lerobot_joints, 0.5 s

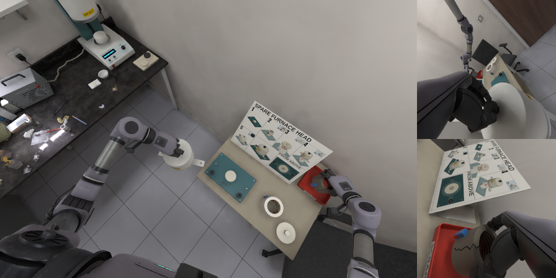R joints 5 37 48 -88 34 84, 483 -524 944, 21 -22 -95, 87 48 8, 90, tips 15 -4 124, 26 102 125, 5 101 126, -12 43 56, -28 40 51. L joints -4 33 98 -101 85 76, 371 226 1087, 27 -18 -95, 22 97 -12, 23, tips 17 -27 124, 22 -66 125, 5 -64 125, -12 -43 55, -28 -40 51. Torso joints 694. Base. Camera 213 18 1781, 34 11 -93, 31 -95 0
{"right_j1.pos": 5.1, "right_j2.pos": 37.4, "right_j3.pos": 48.0, "right_j4.pos": -88.3, "right_j5.pos": 33.9, "right_j6.pos": 83.9, "right_grip.pos": 94, "right_thumb_x.pos": 15.3, "right_thumb_y.pos": -3.8, "right_thumb_z.pos": 124.3, "right_index_x.pos": 25.5, "right_index_y.pos": 101.8, "right_index_z.pos": 125.5, "right_middle_x.pos": 5.0, "right_middle_y.pos": 100.6, "right_middle_z.pos": 125.6, "right_ring_x.pos": -11.8, "right_ring_y.pos": 42.8, "right_ring_z.pos": 55.7, "right_little_x.pos": -27.7, "right_little_y.pos": 39.9, "right_little_z.pos": 51.1, "left_j1.pos": -3.5, "left_j2.pos": 32.8, "left_j3.pos": 98.1, "left_j4.pos": -101.1, "left_j5.pos": 84.5, "left_j6.pos": 75.7, "left_grip.pos": 24, "left_thumb_x.pos": 16.7, "left_thumb_y.pos": -27.0, "left_thumb_z.pos": 124.5, "left_index_x.pos": 22.1, "left_index_y.pos": -65.8, "left_index_z.pos": 125.5, "left_middle_x.pos": 5.0, "left_middle_y.pos": -64.1, "left_middle_z.pos": 124.5, "left_ring_x.pos": -11.8, "left_ring_y.pos": -43.4, "left_ring_z.pos": 55.3, "left_little_x.pos": -27.8, "left_little_y.pos": -40.2, "left_little_z.pos": 50.6, "t1.pos": 694.2, "forward.pos": 0.0, "left.pos": 0.0, "turn_left.pos": 0.0}

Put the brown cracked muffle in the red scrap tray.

{"right_j1.pos": 6.3, "right_j2.pos": 36.2, "right_j3.pos": 44.6, "right_j4.pos": -86.0, "right_j5.pos": 33.7, "right_j6.pos": 79.4, "right_grip.pos": 78, "right_thumb_x.pos": 16.9, "right_thumb_y.pos": 29.1, "right_thumb_z.pos": 124.1, "right_index_x.pos": 24.8, "right_index_y.pos": 87.1, "right_index_z.pos": 128.9, "right_middle_x.pos": 5.0, "right_middle_y.pos": 84.6, "right_middle_z.pos": 125.6, "right_ring_x.pos": -11.7, "right_ring_y.pos": 43.0, "right_ring_z.pos": 55.4, "right_little_x.pos": -27.5, "right_little_y.pos": 40.2, "right_little_z.pos": 51.2, "left_j1.pos": -3.4, "left_j2.pos": 32.9, "left_j3.pos": 98.2, "left_j4.pos": -100.9, "left_j5.pos": 84.6, "left_j6.pos": 75.8, "left_grip.pos": 8, "left_thumb_x.pos": 20.7, "left_thumb_y.pos": -68.0, "left_thumb_z.pos": 105.5, "left_index_x.pos": 20.2, "left_index_y.pos": -42.1, "left_index_z.pos": 115.7, "left_middle_x.pos": 5.0, "left_middle_y.pos": -48.1, "left_middle_z.pos": 117.5, "left_ring_x.pos": -11.6, "left_ring_y.pos": -43.5, "left_ring_z.pos": 55.3, "left_little_x.pos": -27.6, "left_little_y.pos": -40.3, "left_little_z.pos": 50.6, "t1.pos": 694.3, "forward.pos": 0.1, "left.pos": 0.0, "turn_left.pos": 0.0}
